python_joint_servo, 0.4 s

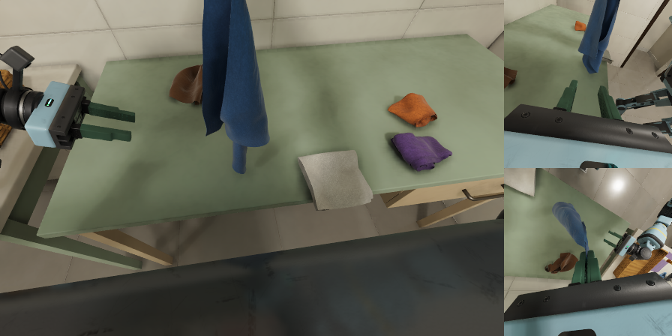R joints 143 15 -70 72 115 -104 -150, 493 -22 1240, 1 33 -95, -63 74 25, 2. L joints 68 50 -29 102 118 -75 -56, 498 191 987, 1 -91 -42, -100 -1 0, 39. Torso joints 392. Base. Head -8 58. Camera 188 -10 1281, 52 -7 -85, -14 -99 0
right.servo_j([2.489, 0.270, -1.219, 1.261, 2.001, -1.808, -2.618])
right.gripper.move(0.002)
left.servo_j([1.192, 0.880, -0.502, 1.772, 2.060, -1.306, -0.982])
left.gripper.move(0.039)
torso.move(0.392)
base.move(0.000, 0.000, 0.000)
head.move(-0.140, 1.014)

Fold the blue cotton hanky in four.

right.servo_j([2.489, 0.270, -1.218, 1.262, 2.001, -1.808, -2.620])
right.gripper.move(0.000)
left.servo_j([1.120, 0.894, -0.486, 1.878, 2.007, -1.158, -0.904])
head.move(-0.139, 1.012)
